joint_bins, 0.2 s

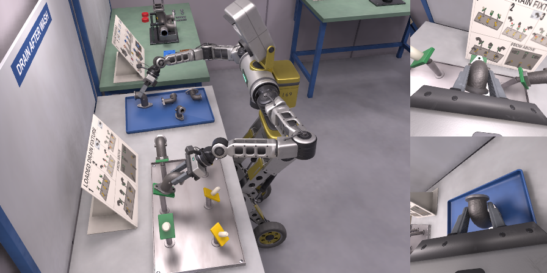R joints 61 52 -60 76 -88 46 12, 628 -277 80, 59 47 -65, 14 -86 -49, 41. L joints 64 103 -65 114 -105 35 24, 467 477 196, 82 1 -58, 2 -100 0, 40. Torso joints 349. Base. Camera 435 1419 1176, -7 -76 -64, -99 12 -3

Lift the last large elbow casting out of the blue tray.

128 128 128 128 128 128 128 2 128 127 128 126 130 129 126 129 128 128 128 128
